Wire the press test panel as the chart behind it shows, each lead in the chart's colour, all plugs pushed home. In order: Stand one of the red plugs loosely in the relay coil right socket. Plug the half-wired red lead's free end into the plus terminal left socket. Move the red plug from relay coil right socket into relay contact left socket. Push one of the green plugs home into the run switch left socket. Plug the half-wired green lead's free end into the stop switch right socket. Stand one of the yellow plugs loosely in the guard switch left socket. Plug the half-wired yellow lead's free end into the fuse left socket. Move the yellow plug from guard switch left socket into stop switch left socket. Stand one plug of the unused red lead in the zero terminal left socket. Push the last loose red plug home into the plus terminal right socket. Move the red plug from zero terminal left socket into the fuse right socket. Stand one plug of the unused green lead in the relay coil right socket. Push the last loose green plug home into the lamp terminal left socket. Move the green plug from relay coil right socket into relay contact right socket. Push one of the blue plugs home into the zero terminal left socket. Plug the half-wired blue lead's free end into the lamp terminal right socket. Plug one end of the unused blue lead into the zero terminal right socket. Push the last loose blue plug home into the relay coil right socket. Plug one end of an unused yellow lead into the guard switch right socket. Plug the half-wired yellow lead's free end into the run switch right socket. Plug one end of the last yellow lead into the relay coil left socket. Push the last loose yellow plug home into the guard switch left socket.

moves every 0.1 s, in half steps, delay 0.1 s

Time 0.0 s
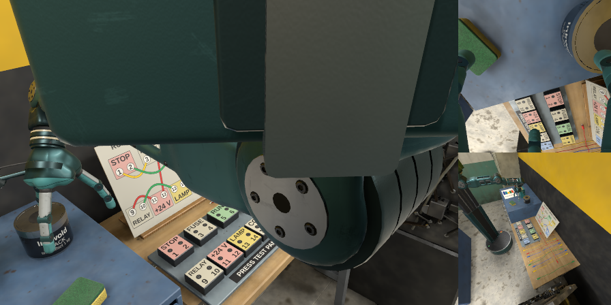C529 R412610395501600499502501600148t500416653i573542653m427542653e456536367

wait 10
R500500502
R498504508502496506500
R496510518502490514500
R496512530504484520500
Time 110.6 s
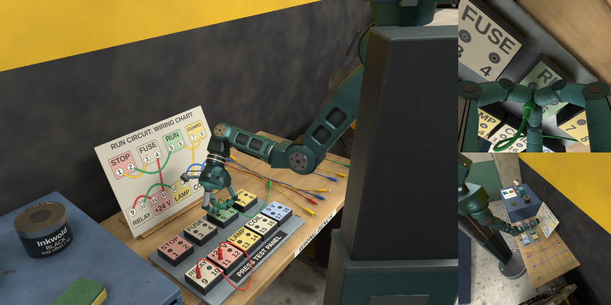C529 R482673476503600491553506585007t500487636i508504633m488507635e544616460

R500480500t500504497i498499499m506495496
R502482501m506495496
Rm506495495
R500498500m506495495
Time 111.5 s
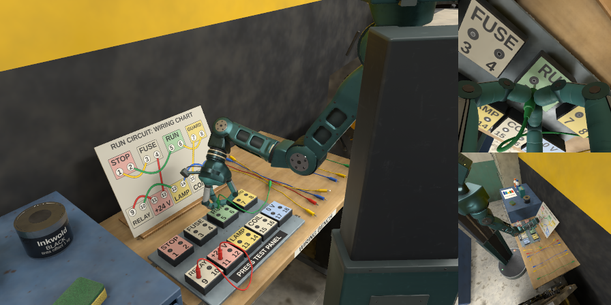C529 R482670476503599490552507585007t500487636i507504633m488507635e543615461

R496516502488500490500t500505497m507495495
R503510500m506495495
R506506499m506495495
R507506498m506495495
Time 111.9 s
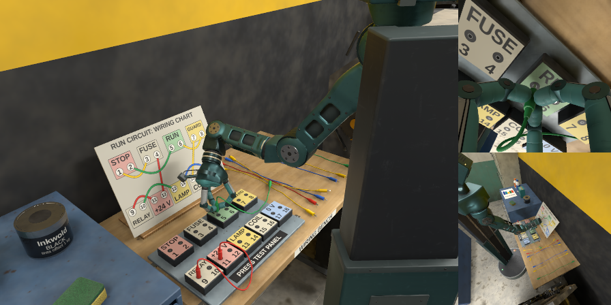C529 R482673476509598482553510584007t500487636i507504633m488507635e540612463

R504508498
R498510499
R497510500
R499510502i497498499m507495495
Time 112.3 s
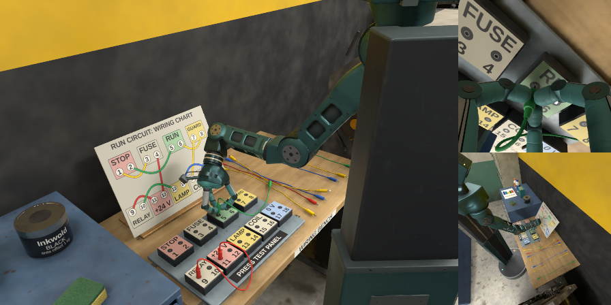C529 R482674476509598482553510584007t500487636i507504633m488507635e540612463

R500508500t500506496i496498498m508494494
Rt500507496i495497497m509494493
Rm509494493
Rm510494493
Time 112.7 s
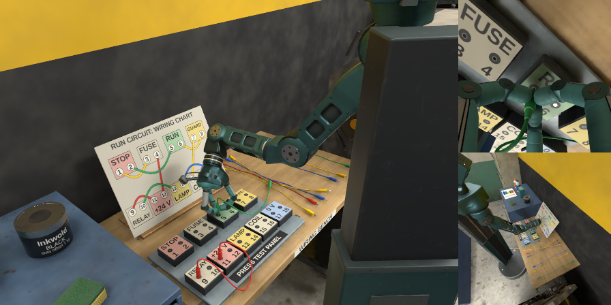C529 R482674476509598482553510584007t500487635i507504634m488507635e540612464

Rt500508495i493496495m511493491
Rt500512492i488493490m516490486
Rt500512491i488493489
R500504500t500511492i489494491m515491487
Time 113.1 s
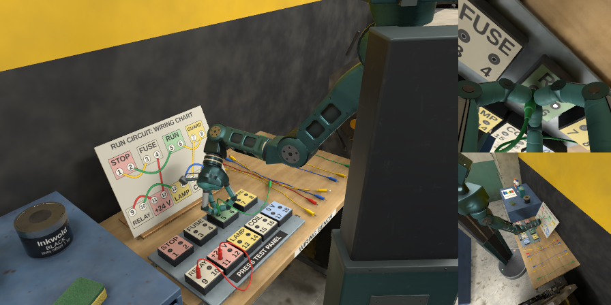C529 R482675476509598482553510584007t500487635i507504634m488507635e540612463

R500508500t500508494i493496494m512492490
Rt500509494i492495494m513492490
Rt500510493i490494492m515491488
Rt500512492i488493490m516490486
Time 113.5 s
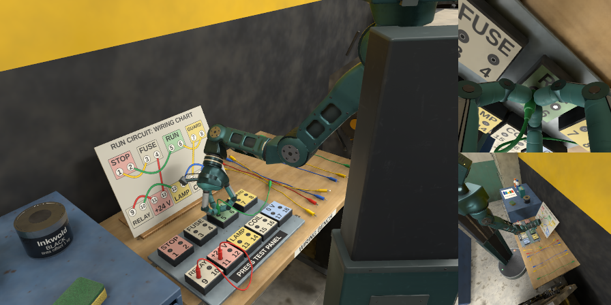C529 R482675476509598482553510584007t500487635i507504634m488507635e540612464

hold
Rm517490486
Rm517490485
hold
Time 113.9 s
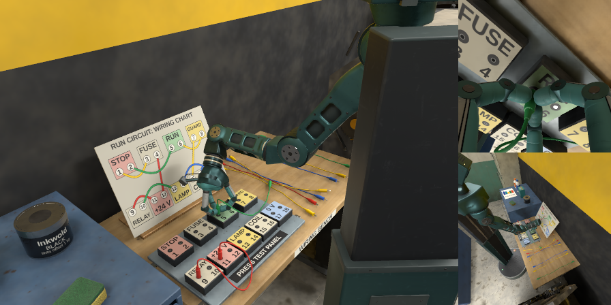C529 R482675476509598482553510584007t500487635i507504633m488507635e540612464

R500500500
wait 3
Rt500510493i490494492m514492488
Rt500504497i496498497m506497496
Rt500499500i501500500m500500501
Rm499501500
Rt500498500i502501500m498501500
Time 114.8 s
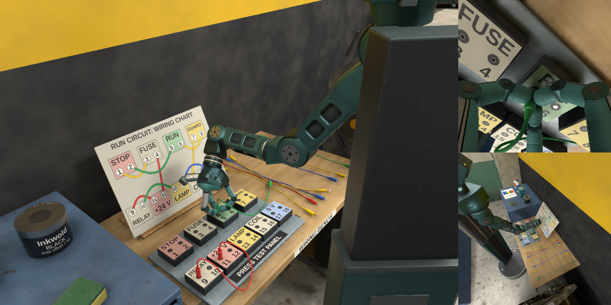C529 R482675476509598482553510584008t500486635i508504634m487507635e540612464

Rt500498500i502501500m498501500
Rt500498500i502501500
hold
Ri504502501
R501498498509500505500t500499501i504502502m500500501
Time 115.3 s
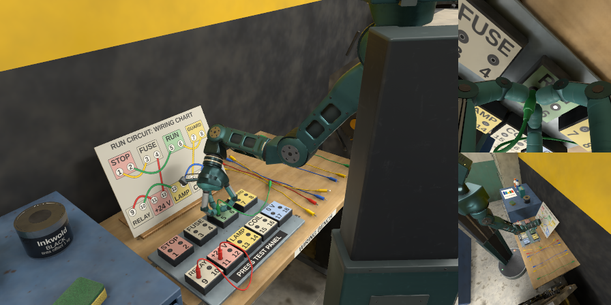C529 R482676476509598482553510584013t500484635i510506634m485509635e540612464

R502496494519500508500i504502502
R505492491522498511500
R505488494522498511500i502501501
R504478495515500507500
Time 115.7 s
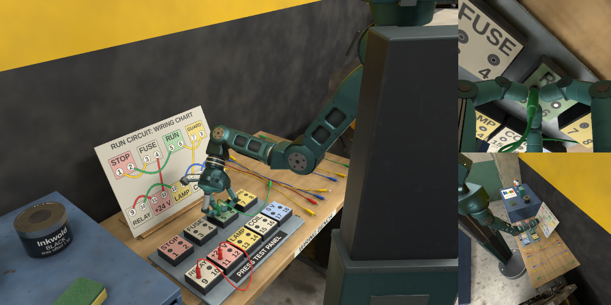C529 R482674475502600496551502586017t500483636i514508636m485509636e547617457

R503470497
R500478500
hold
hold
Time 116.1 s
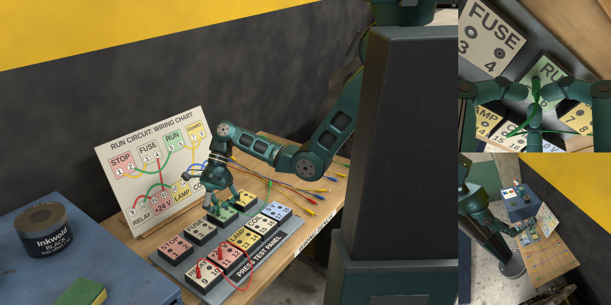C529 R483670475500600500552500586018t500483636i515509636m485509636e548618455

Rt500502500i499499500m502499500
Rt500505500i496498500m504498500
Rt500505500m504498500
R500500500t500505500i496498500m504498500
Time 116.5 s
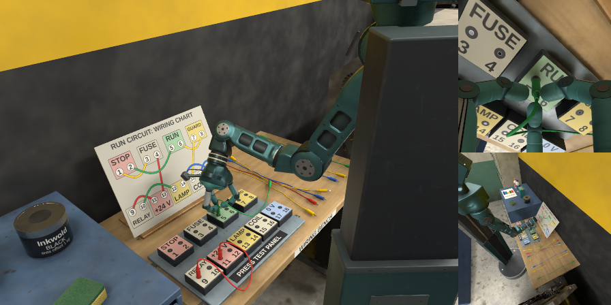C529 R483670475500600500552500586012t500486636i513507636m487507636e548618456

Rt500504500i496498500m504498500
Rt500504500i496498500m504498500
Rt500505500i496498500m504498500
Rt500503498i496498497m504498497
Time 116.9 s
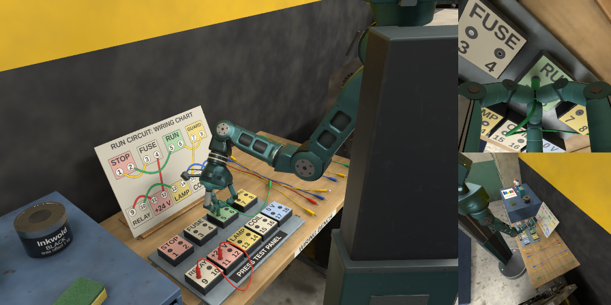C529 R483669475500600500552500586003t500491637i509505637m491505637e547618456

Rt500513490i483490485m517490485
Rt500521481i474485471m526485471
Rt500523478i471483466m528484466
R500506500t500520481i474485472m525485472
R500510500t500518484i476486476m523487476
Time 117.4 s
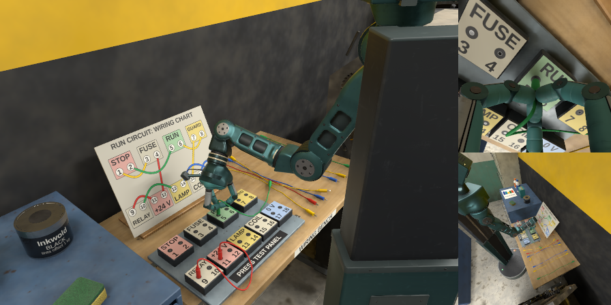C529 R483669475500600500552500586002t500492637i509505637m492505637e547618456

R501516498t500520482i474485473m525485473
R501520498t500522479i472484468m527484468
R503524500t500524476i470483464m529483464
R503528500
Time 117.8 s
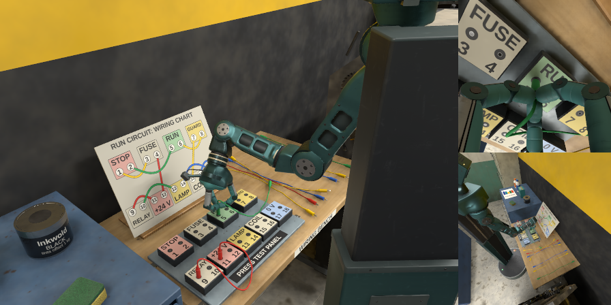C529 R482670475500600500552500586003t500492637i509505637m492505637e547618456

R500528500
R503528500t500524477m529483465
hold
hold
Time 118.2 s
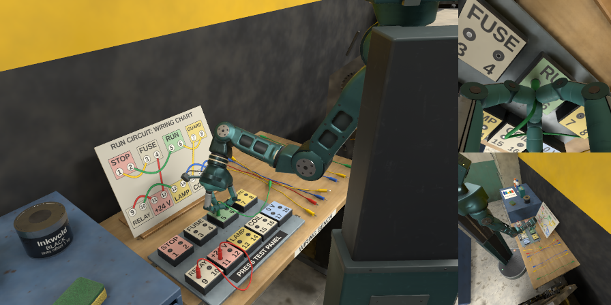C529 R482671475499600500552500586003t500492637i509505637m491505636e547618456

R501514498500500497500t500521479i472484468m527484468
R500500500500500500500t500509490i484491484m515491484
R500494500t500491498i503502497m496502497
R500486500t500483501i513507500m487508500
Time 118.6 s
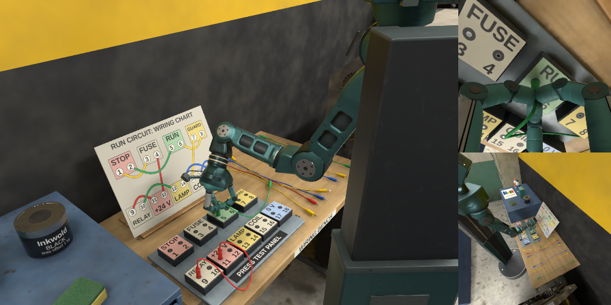C529 R482671475499600500552500586003t500491636i509505637m492505636e548619455

R501464498t500481502i515509501m484509501
R503444500t500498501i504502502m495503502
R508422506507506501500t500503500i500500501m500500501
R519410518513516500500
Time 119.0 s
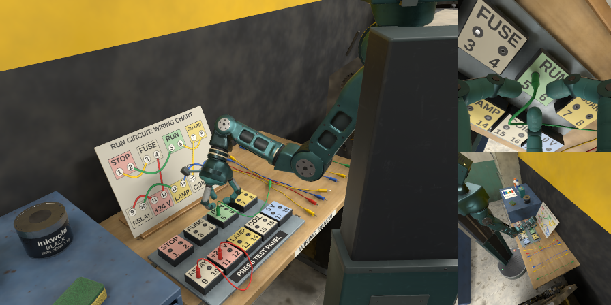C529 R483662475499600501552500585028t500478637i519511637m480511636e548618456

R545430543517522501500i499500500
R571460569519526502500
R586486578522528502500
R588502582522526502500
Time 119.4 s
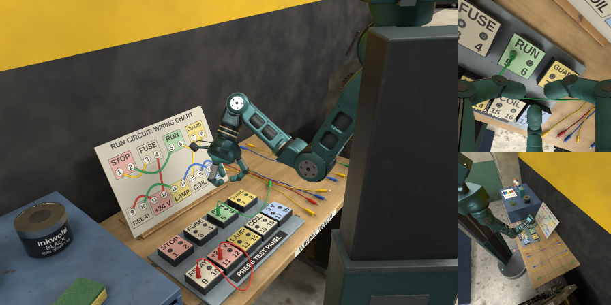C529 R494648487498599515566490574025t500480637i518510637m482510637e555621455

R585512583522526502500
R583520581524528502500
R582534580524528502500
R577548576523526503500
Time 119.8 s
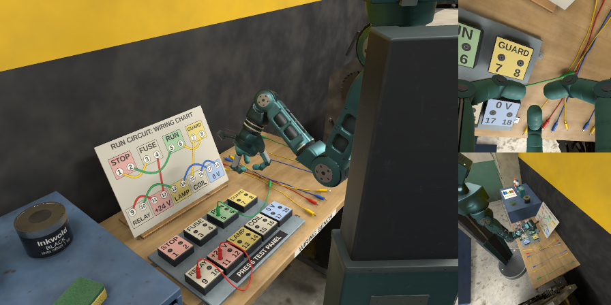C529 R513651505500595531580481557025t500480637i518510637m482510637e566624452

R569564567522526502500
R559576557523526501500
R546572545520522501500
R533558532514516501500
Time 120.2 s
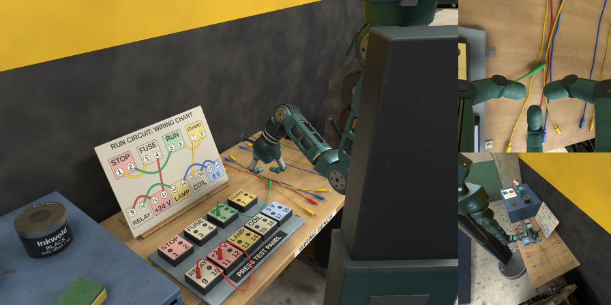C529 R526663519505590543589476539025t500480637i518510637m482510637e572625446

R517532517509508502500
R506512505
hold
hold
